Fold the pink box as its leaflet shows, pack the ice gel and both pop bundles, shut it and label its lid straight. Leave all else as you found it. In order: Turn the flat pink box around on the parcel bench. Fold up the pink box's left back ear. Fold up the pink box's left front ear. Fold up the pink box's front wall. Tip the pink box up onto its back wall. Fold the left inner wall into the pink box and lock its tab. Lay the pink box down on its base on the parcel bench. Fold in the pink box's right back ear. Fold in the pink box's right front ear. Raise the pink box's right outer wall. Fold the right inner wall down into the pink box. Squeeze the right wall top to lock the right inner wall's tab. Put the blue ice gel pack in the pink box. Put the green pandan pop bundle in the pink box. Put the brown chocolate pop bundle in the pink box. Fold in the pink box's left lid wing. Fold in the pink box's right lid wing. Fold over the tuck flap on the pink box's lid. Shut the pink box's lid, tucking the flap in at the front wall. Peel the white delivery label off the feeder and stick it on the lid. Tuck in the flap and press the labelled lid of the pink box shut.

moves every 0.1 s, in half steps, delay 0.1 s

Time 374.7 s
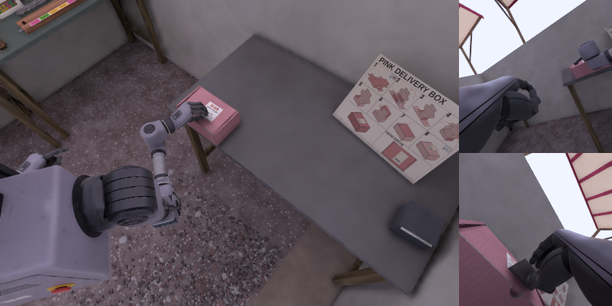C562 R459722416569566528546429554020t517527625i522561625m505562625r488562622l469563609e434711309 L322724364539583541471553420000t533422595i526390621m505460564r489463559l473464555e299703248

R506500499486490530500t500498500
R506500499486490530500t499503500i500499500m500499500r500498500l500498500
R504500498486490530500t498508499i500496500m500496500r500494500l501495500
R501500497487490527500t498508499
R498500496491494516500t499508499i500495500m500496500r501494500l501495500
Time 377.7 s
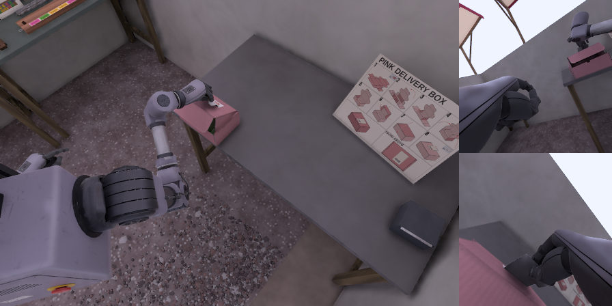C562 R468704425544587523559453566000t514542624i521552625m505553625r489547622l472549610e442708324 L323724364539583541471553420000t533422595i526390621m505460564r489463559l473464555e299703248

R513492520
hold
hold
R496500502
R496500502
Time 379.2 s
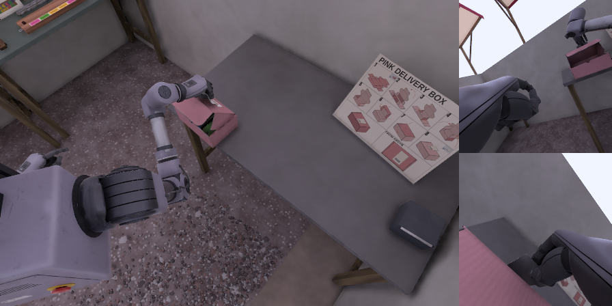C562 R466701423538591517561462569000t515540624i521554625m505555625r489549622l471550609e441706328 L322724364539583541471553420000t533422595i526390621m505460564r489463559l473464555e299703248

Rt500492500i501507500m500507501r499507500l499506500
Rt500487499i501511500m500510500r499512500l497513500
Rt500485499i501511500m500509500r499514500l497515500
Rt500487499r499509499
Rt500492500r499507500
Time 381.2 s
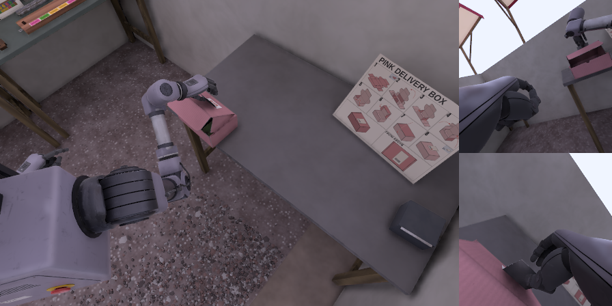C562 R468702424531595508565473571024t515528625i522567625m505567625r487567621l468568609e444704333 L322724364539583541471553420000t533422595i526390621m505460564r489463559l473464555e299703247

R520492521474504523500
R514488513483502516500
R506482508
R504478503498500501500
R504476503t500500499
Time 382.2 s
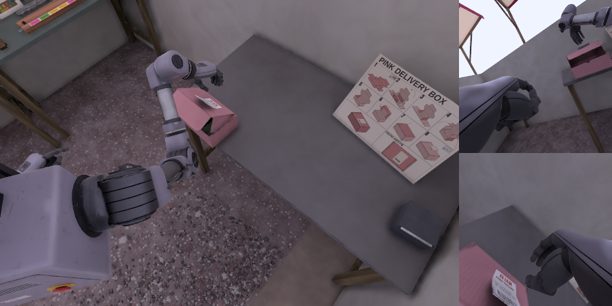C562 R471694428520598495568490572025t515527624i522567625m505567625r487567621l468568609e450696346 L322724364539583541471553420000t533422595i526390621m505460564r489463559l473464555e299703248

hold
hold
hold
Rt515507500i501511502m500505502r500501500
Rt539523493i503536498m500523505r499513503l499505500
Rt550542478i506560485m500556498r497533502l497516499
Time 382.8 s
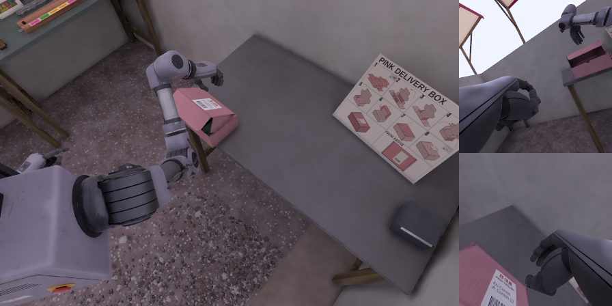C562 R471694428520598496568490572029t530533624i523579627m505573627r487570622l467568609e450696346 L322724364539583541471553420000t533422595i526390621m505460564r489463559l473464555e299703248

Rt537556462i507562473m500569485r494560488l492536491
Rt504558456i504537479m500556479r494558479l491543482
Ri502516487m500530482r496539480l492534481
Rt491516488i500504496r498515489
Rt495502501i500500499m500498501r499506495l498507493
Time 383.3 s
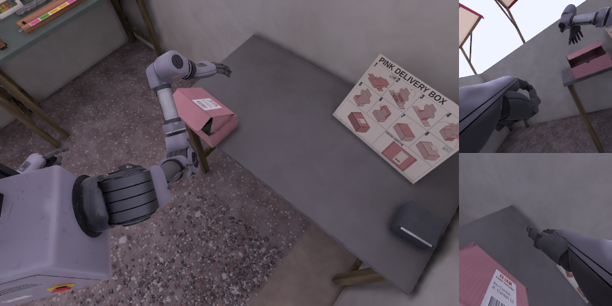C562 R471694428520598496568490572027t560600576i530638603m505646610r481637605l457615592e450696346 L322724364539583541471553420000t533422595i526390621m505460564r489463559l473464555e299703248

Rt496492510i499490508m500452518r502477513l501495504
Rt488486515i498480515m500404498r507424511l509457515
Rt479481515i497475517m500403459r509400473l516423494
Rt480486510m500439442r506426445l514427461
Rt485490504r501471444l508459454
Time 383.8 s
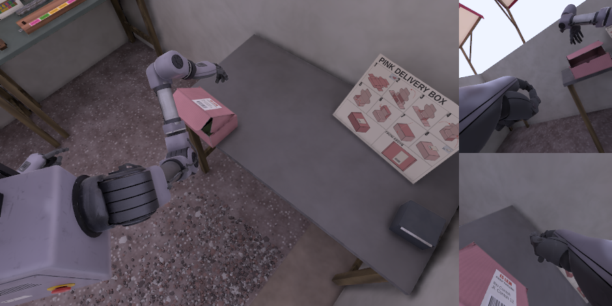C562 R471694428520598496568490572000t544585592i527618618m505545595r489549601l469558598e450696346 L322724364539583541471553420000t533422595i526390621m505460564r489463559l473464555e299703248

Ri499495502m500498486l501492468
Rt497497501m500500493
Rm500501495l500501495 B500500499
Rt499499500l500500498 B501500494
Rr500500499 B503501483
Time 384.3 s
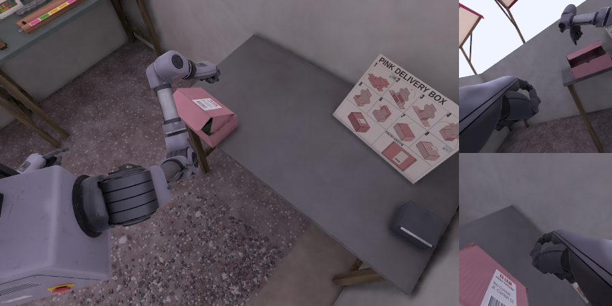C562 R472694428520598495568490572000t533578595i526610621m505540565r489538559l473536555e450696346 L323724364539583541471553420000t533422595i526390621m505460564r489463559l473464555e298703248

B506503470
B509504458
R500500500 B511505447
B513505438
B514506430
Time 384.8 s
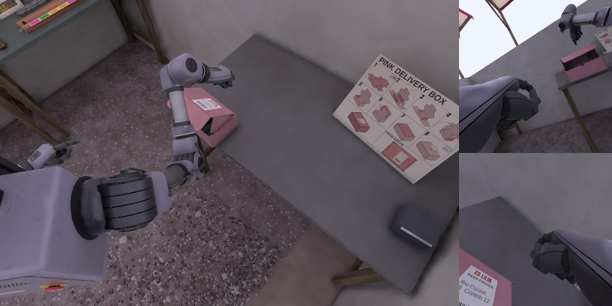C562 R490694419519598493578490562000t533578594i526610621m505540564r489538558l473536554e458696339 L333724376544583535460553425000t533422595i526390621m505460564r489463559l473464555e293703267

B515506424
B516507421
B516507420
B516507421
B516506424
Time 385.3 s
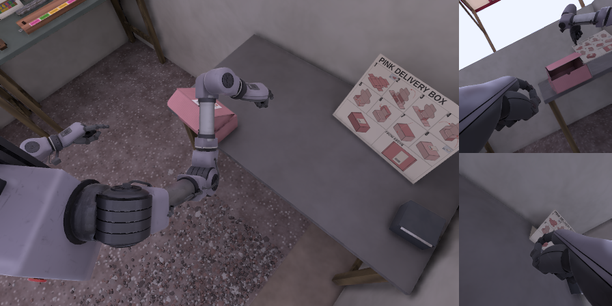C562 R522694393516598488592490538000t533578594i526610621m505540564r489538558l473536554e470696325 L360724395552583521441553439000t533422595i526390621m505460564r489463559l473464555e291703302

B515506427
B513505436
B511504446
B509504456
B507503466
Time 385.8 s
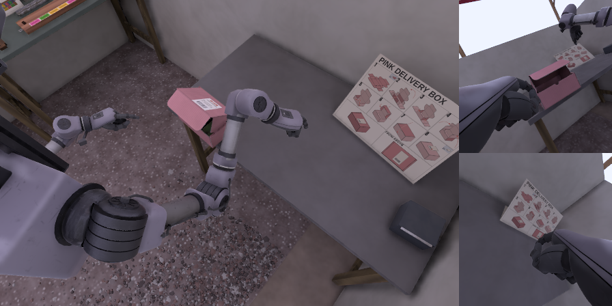C562 R544694363512598485598490514000t533578594i526610621m505540564r489538558l473536554e476696312 L387724406556583508428553456000t533422595i526390621m505460564r489463559l473464555e296703329

B504502478
hold
hold
hold
hold
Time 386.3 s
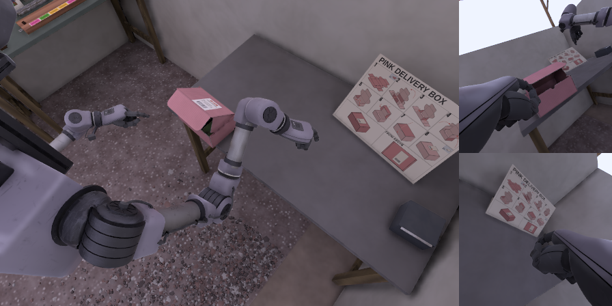C562 R546694358512598484599490510000t532578594i526610621m505540564r489538558l473536554e476696310 L392724406556583505426553458000t533422595i526390621m505460564r489463559l473464555e298703334

hold
hold
hold
R485510519502488508500
R472520537504474516500
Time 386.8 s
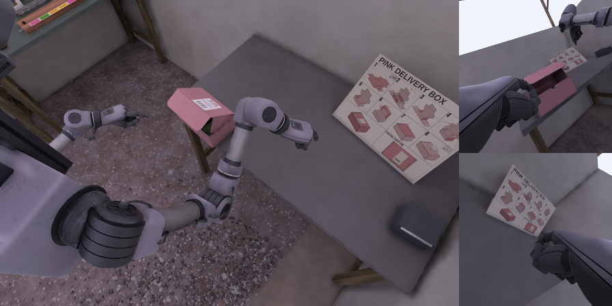C562 R544695360509598485599493516000t532578594i526610621m505540564r489538558l473536554e476696310 L392724406556583506426553458000t533422595i526390621m505460564r489463559l473464555e298703334

R461524546506468520500
R460524544506468520500
R459524542506470520500
R459522542507470521500
R458520540507470521500
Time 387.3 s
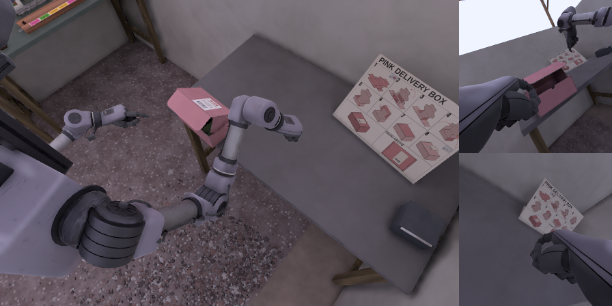C562 R533702372495599491590509543000t532578594i526610621m505540564r489538558l473536554e473696312 L392724406556583506426553458000t533422595i526390621m505460564r489463559l473464555e298703334

R458520540506468520500
R455518540506470520500
R453518539506470520500
R453518536506470520500
R453518536506468520500
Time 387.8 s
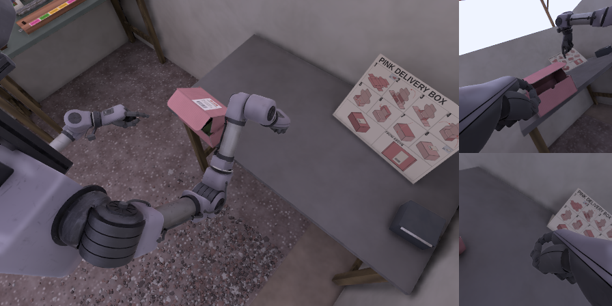C562 R522706382481598493574519564000t532578594i526610621m505540564r489538558l473536554e471696314 L392724406556583506426553458000t533422595i526390621m505460564r489463559l473464555e298703334

R453516534508468519500
R450516533508470519500
R449516532510472519500
R448516534510470519500
R449514532510470519500
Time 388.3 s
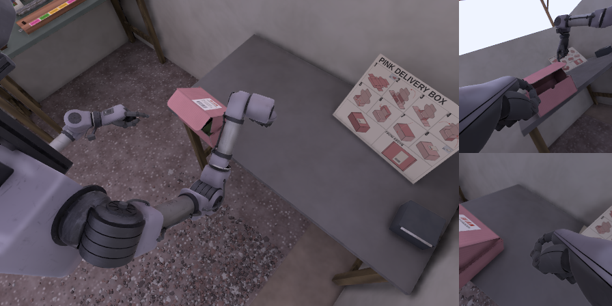C562 R509710391467594493550524583000t532578594i526610621m505540564r489538558l473536554e469696316 L392724406556583506426553458000t533422595i526390621m505460564r489463559l473464555e298703334

R446514531510472519500 L507498501500502500500
R445512529513472520500 L539490504496512502500
R445512529513472520500 L575482510492522502500
R446510531514474522500 L595472513487526505500
R444510532515476524500 L593466509484528508500
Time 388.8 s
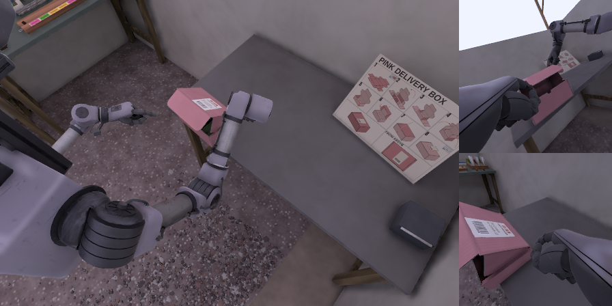C562 R494713399453588493522520595000t532578594i526610621m505540564r489538558l473536554e468695318 L405721407555584494420550465000t533422595i526390621m505460564r489463559l473464555e312708341

R438512528517476523500 L583462510482528514500
R437512527517476523500 L580462514484526517500
R439510526518478525500 L579466521492520523500
R441508522518482525500 L577474525498514526500
R463508511515488515500 L548494518500506518500
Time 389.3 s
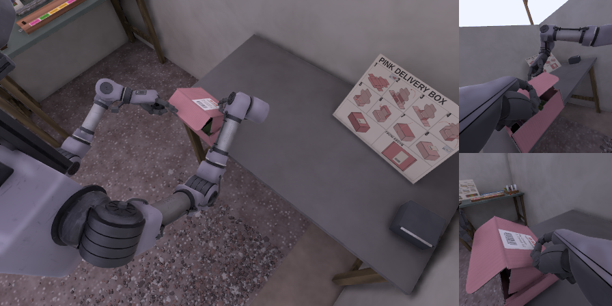C562 R476716407436576494498506600000t532578594i526610621m505540564r489538558l473536554e465696320 L427713411535591476407530479000t533422595i526390621m505460564r489463559l473464555e342706359

R479512500512494505500 L520514508
R494512492509498500500 L504528503500498500500
R496510493506500499500 L506528503501496497500
R501504497504500498500 L511526508503494496500
R501502502504498498500 L512524510503492496500
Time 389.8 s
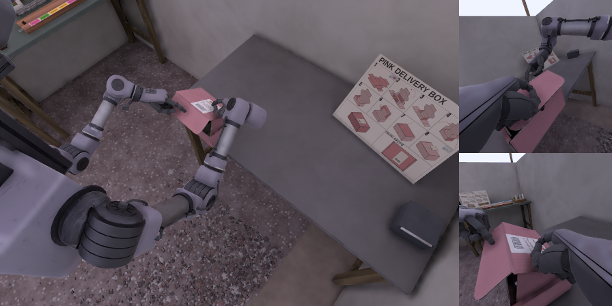C562 R475718406436577498496500600000t532578594i526610621m505540564r489538558l473536554e464698317 L429718412535591478407530477000t533422595i526390621m505460564r489463559l473464555e346706359

R500504500 L512524510503492496500
R499504498501498502500 L514522509503492496500
R499504498 L517520511504492498500
R499504498501500502500 L517518511504492498500
R500502500501500502500 L512512510i500498499
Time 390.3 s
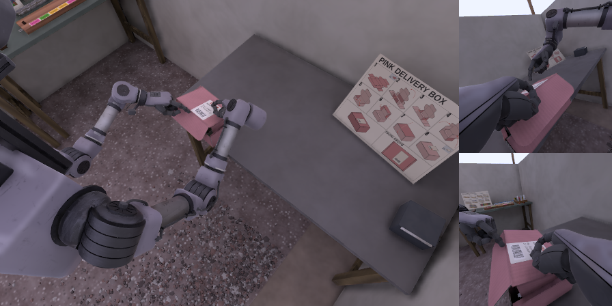C562 R474719406436576498495498600000t532578594i526610621m505540564r489538558l473536554e464698316 L433724415539590482410534472000t533422595i526391622m505460564r489463559l473464555e347707356

L504506503
Li500498499
hold
L497500499
R504506500 L485500485
R504510500 L471498470
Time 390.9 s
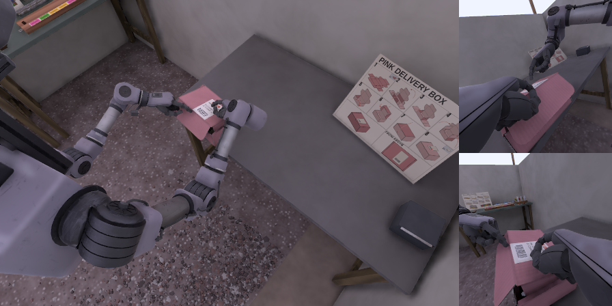C562 R475719406435576498495498600000t532578594i526610621m505540564r489538558l473536554e465698316 L433724415539590483410534472000t533422595i527389621m505460564r489463559l473464555e346708355

R504514500 L461500462i500501500
R504514500 L460500463
L464510467500500500500i500501501
L470522469
L482538478
